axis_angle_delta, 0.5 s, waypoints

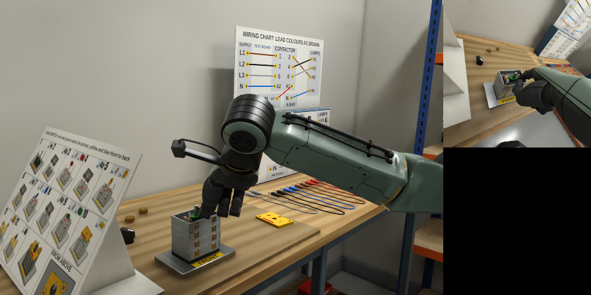R 345 282 110, 6 14 -99, 92 -40 0, 0, tips 42 93 113, 37 131 145, 7 48 78, -14 45 71. Base. Camera -262 517 399, 91 -37 -19, -38 -93 2

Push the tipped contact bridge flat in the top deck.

position: 0.0 0.0 -0.1; rotation: 0.14 0.86 -0.49 0.1; thumb: 0.0 0.0 0.0; index: 0.0 0.4 -0.1; middle: 0.0 0.0 0.0; ring: 0.0 0.0 0.1
base: 0.0 0.0 0.0
